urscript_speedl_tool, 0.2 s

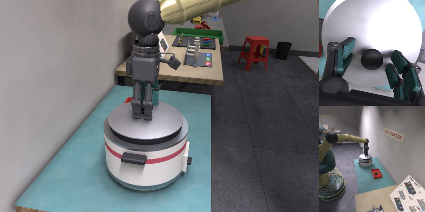R -25 330 613, 0 100 0, -18 0 -98, 72. Camera 545, 2 47 88, 100 -3 0

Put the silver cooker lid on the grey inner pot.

speedl(in_tool([0.003, 0.001, -0.038, -0.01, 0.01, 0.00]), a=5)
rq_move(16)
